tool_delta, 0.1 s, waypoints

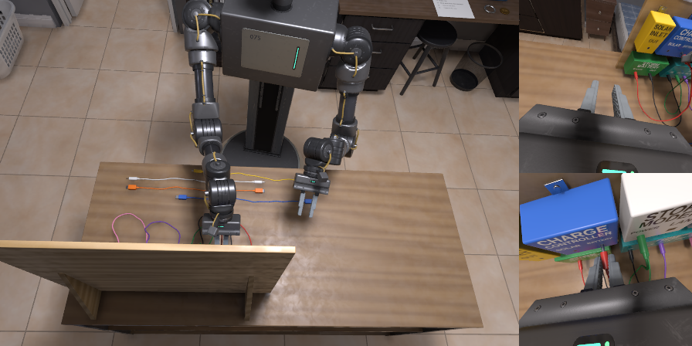R -46 1076 283, 0 82 -57, -100 0 0, 12. L 221 1057 405, -14 57 -81, -98 0 17, 26. Base. Camera 1261, 6 89 46, 100 -7 0

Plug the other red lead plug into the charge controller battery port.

R518501512499501500488 L500499501 B500500500
